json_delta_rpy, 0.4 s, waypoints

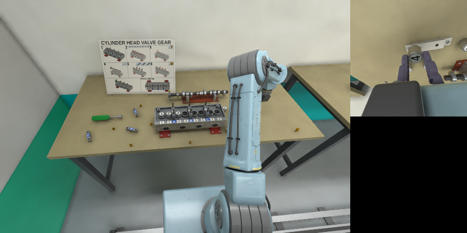R 569 -317 78, 1 0 -100, -2 100 0, 27. Base. Camera 17 178 672, 64 -5 -76, -8 -100 0

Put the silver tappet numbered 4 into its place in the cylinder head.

{"arm": {"position": {"x": -7.4, "y": 113.1, "z": 43.3}, "rotation": {"roll": -0.1, "pitch": 0.2, "yaw": 25.1}, "grip": 0.24}, "base": {"forward": 0.0, "left": -0.1, "turn_left": 0.0}}
